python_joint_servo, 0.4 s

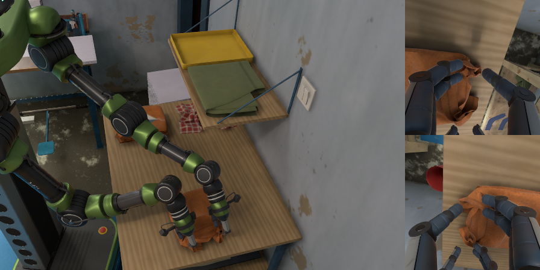R joints -4 21 98 149 87 52, 642 -233 903, 12 4 -99, -61 79 -4, 29, tips 0 -24 145, 12 23 147, -12 23 147. L joints -27 61 24 30 -44 129, 763 -170 902, 17 -7 -98, 46 -88 14, 29, tips 0 24 146, 12 -23 147, -12 -23 147. Torso joints 588. Base. Camera 679 -888 2057, -1 72 -70, 100 8 6
right.servo_j([-0.073, 0.366, 1.703, 2.607, 1.520, 0.900])
right.gripper.move(0.029)
right.move_thumb(0.000, -0.024, 0.145)
right.move_index(0.012, 0.023, 0.147)
right.move_middle(-0.012, 0.023, 0.147)
left.servo_j([-0.476, 1.066, 0.416, 0.526, -0.765, 2.245])
left.gripper.move(0.029)
left.move_thumb(0.000, 0.024, 0.146)
left.move_index(0.012, -0.023, 0.147)
left.move_middle(-0.012, -0.023, 0.147)
torso.move(0.588)
base.move(0.000, 0.000, 0.000)

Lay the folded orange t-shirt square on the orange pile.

right.servo_j([-0.079, 0.381, 1.729, 2.585, 1.551, 0.882])
right.move_middle(-0.012, 0.023, 0.146)
left.servo_j([-0.473, 1.028, 0.537, 0.509, -0.829, 2.290])
left.gripper.move(0.030)
